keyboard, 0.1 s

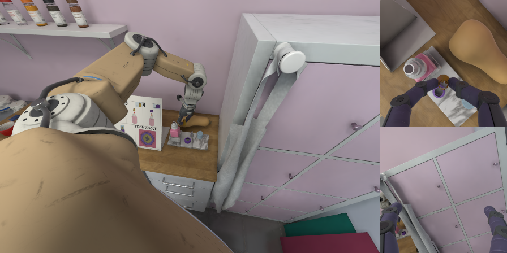R 464 221 -124, 17 7 98, 90 40 -18, 126, tips 0 -74 146, 0 74 147. L -34 528 535, -19 96 22, 75 -1 66, 13, tips 0 15 146, 0 -15 146. Base. Head 49 47. Camera 672, 0 73 68, 100 0 0

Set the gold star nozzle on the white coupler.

L> a11 r12 s3 e4 x13 index 0 -1 1
